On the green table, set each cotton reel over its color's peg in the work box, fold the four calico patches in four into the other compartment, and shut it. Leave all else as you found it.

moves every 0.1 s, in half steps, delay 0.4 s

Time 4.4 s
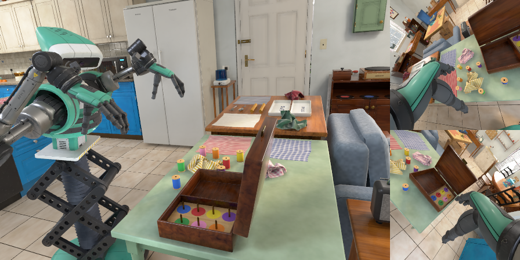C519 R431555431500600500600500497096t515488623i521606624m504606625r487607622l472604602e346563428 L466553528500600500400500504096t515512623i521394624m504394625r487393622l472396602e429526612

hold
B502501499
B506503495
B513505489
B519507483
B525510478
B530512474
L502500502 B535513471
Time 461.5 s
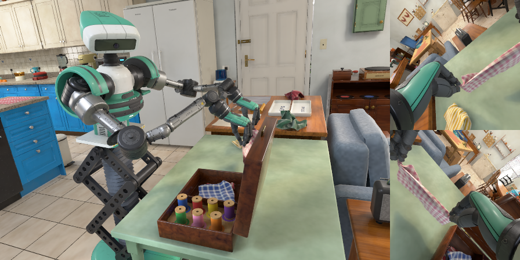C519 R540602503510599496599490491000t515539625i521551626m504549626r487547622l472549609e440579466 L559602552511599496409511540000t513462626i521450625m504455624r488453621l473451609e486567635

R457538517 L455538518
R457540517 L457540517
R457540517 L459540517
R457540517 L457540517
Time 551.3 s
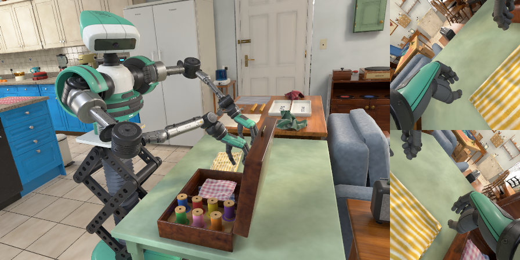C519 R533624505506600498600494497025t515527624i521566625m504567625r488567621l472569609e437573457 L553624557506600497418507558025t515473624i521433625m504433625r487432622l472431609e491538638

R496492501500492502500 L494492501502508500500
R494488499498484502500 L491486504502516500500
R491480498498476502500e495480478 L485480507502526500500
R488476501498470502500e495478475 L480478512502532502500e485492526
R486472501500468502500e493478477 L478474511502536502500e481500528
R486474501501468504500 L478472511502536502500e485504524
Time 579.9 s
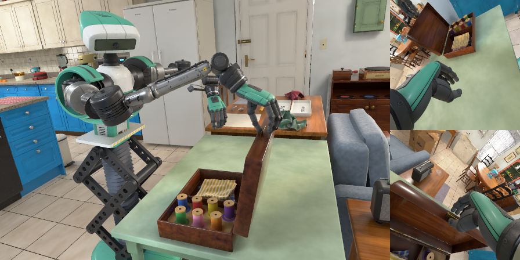C519 R544565435508600497593491464018t515531624i521563625m504564625r487564622l472565610e435541442 L513599554500600500485500599021t515471625i521435625m504435625r487435622l473433609e478541655

Ri500494500m500495500r500494500
Rm500495500
Rt500506499i500496498m500499499r500498499
Rt501513497i499493497m500499499r501497499l500496500
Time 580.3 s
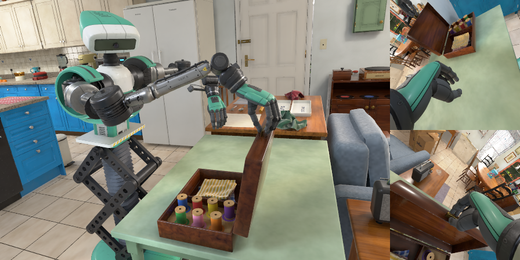C519 R544565435508600497593491464009t515533624i521556626m504557625r487557622l472558610e435541442 L513599554500600500485500599021t515471625i521435625m504435625r487435622l473433609e478541655

Rt502519494i499491496m500498498r501497498
Rm500497498
Ri499490496m500496498r500496498l501498499
Rr500497498
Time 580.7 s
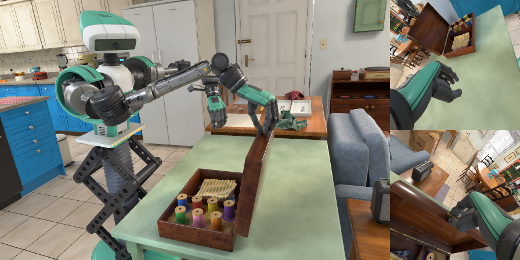C519 R544565435508600497593491464004t515532624i521551626m504552625r487552622l472554610e435541442 L513599554500600500485500599021t515471625i521435625m504435625r487435622l473433609e478541655

hold
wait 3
R492496502498500498500
R483494506497500495500
R473492508496502493500
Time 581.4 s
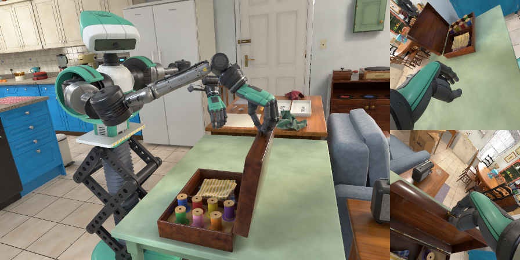C519 R544565435508600497593491464001t515535624i520551625m504552624r487552621l473549609e435541442 L513599554500600500485500599021t515471625i521435625m504435625r487435622l473433609e478541655

R468492511496502491500
R464492512496500489500
R464494512496500489500
R464496512496500489500
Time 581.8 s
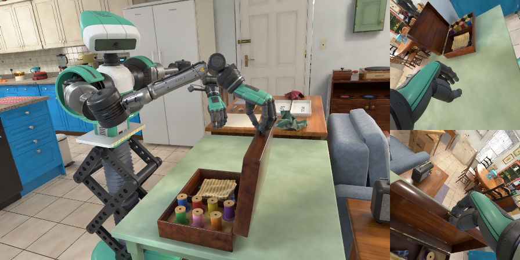C519 R542565436511599496593489464001t515535624i520551625m504552625r487553621l473549609e433541441 L513599554499600500485500599021t515471625i521435625m504435625r487435622l473433609e478541655

R466496511496500489500
R464498512496500489500
R464498512496502489500
R464500512496502489500
